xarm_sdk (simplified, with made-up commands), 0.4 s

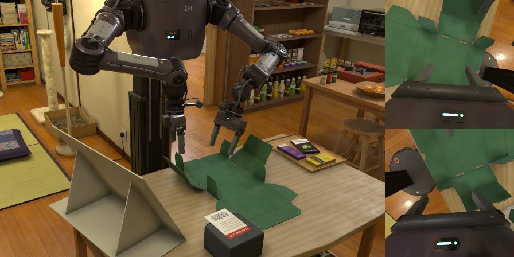R 338 -131 873, 7 4 -100, 95 -31 6, 110. L 431 0 870, 3 -38 -92, -98 -18 4, 80. Base. Camera 1417 -823 1494, -75 53 -40, 56 83 3
right.set_servo_cartesian([338.1, -130.5, 873.3, 176.8, -3.6, 72.4])
right.set_gripper_position(847)
left.set_servo_cartesian([431.5, 0.2, 869.6, 177.6, -22.5, -78.7])
left.set_gripper_position(617)
base.move(0.0, 0.0, 0.0)

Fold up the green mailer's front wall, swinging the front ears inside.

right.set_servo_cartesian([327.9, -122.8, 860.7, 175.8, -0.7, 83.0])
left.set_servo_cartesian([432.3, -21.5, 858.5, 179.9, -22.1, -90.8])
